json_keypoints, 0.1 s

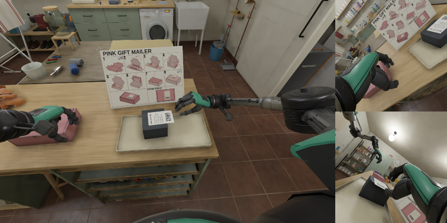R 477 -222 112, 13 84 -52, 9 52 85, 29, tips 15 24 125, 23 68 125, 7 68 125, -10 40 66, -21 39 60. L 452 195 183, 10 -4 -99, -93 35 -11, 50, tips 15 -14 124, 24 -79 126, 6 -79 125, -10 -40 66, -22 -39 60. Base. Head -19 46. Camera 88 -26 572, 64 -23 -73, -32 -95 1
{"right": {"points": [461.1, -323.1, 174.4, 474.8, -234.8, 90.7, 479.2, -209.5, 132.4], "thumb": [15.4, 24.0, 124.6], "index": [23.4, 68.0, 125.4], "middle": [6.7, 68.0, 125.2], "ring": [-9.7, 40.2, 66.4], "little": [-20.8, 39.4, 59.6]}, "left": {"points": [440.2, 200.4, 302.6, 419.8, 207.5, 179.5, 484.7, 183.3, 187.1], "thumb": [14.7, -14.2, 123.9], "index": [23.9, -78.9, 125.8], "middle": [6.1, -78.8, 125.2], "ring": [-9.8, -39.9, 66.0], "little": [-21.6, -38.9, 59.7]}, "base": [0.0, 0.0, 0.000], "head": [-0.328, 0.798]}

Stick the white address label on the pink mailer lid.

{"right": {"points": [461.6, -322.6, 142.1, 477.0, -224.3, 73.0, 479.6, -209.6, 102.4], "thumb": [15.9, 31.6, 122.6], "index": [22.9, 63.4, 124.4], "middle": [6.2, 64.2, 123.7], "ring": [-9.7, 40.2, 64.9], "little": [-20.7, 39.4, 58.6]}, "left": {"points": [440.3, 200.4, 302.5, 419.9, 207.5, 179.5, 484.8, 183.2, 187.0], "thumb": [14.8, -14.3, 123.9], "index": [23.9, -78.8, 125.8], "middle": [6.0, -78.9, 125.2], "ring": [-9.9, -39.9, 65.9], "little": [-21.4, -38.9, 59.8]}, "head": [-0.327, 0.798]}
